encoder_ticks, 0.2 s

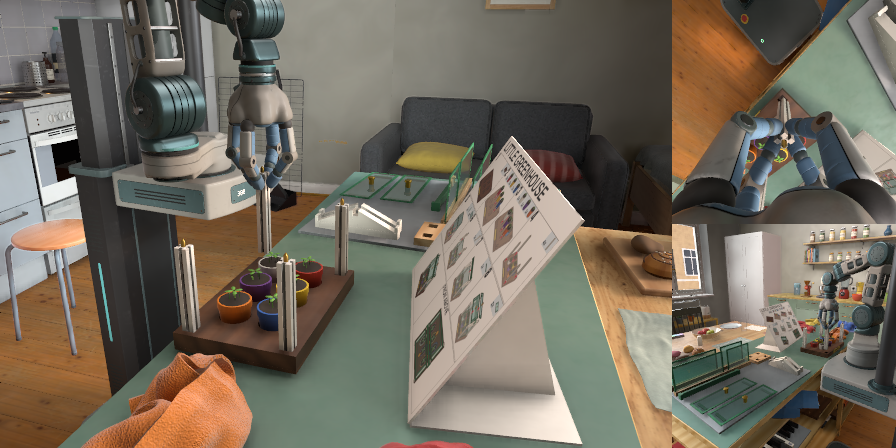R joints 73 -59 -14 132 -1 62 -17, 344 -212 989, 0 0 -100, 100 8 1, 12, tips 0 -15 156, 15 0 157, 0 15 157, -15 0 157. Torso joints 579. Base. Camera 795 -989 1234, -35 87 -35, 93 38 1
2874,1375,1884,3554,2041,2752,1851,12,0,-15,156,15,0,157,0,15,157,-15,0,157,579,0,0,2048

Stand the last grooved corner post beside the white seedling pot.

2875,1374,1888,3565,2046,2738,1846,0,0,4,145,-13,0,137,-1,-15,137,16,0,136,579,0,0,2048
